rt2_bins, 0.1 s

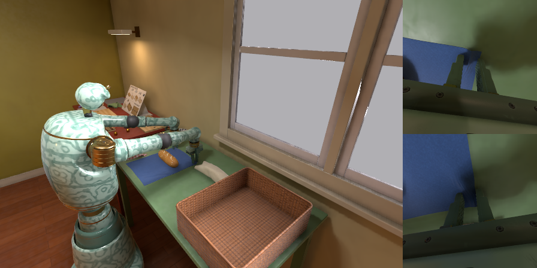R 654 -110 13, 0 -2 -100, 100 1 0, 22. L 649 145 13, 0 1 -100, 100 0 0, 22. Base. Camera -78 -1149 819, 55 72 -43, 80 -61 0

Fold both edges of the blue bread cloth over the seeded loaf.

0 127 128 129 128 128 128 214 127 128 127 128 128 128 215 128 128 128
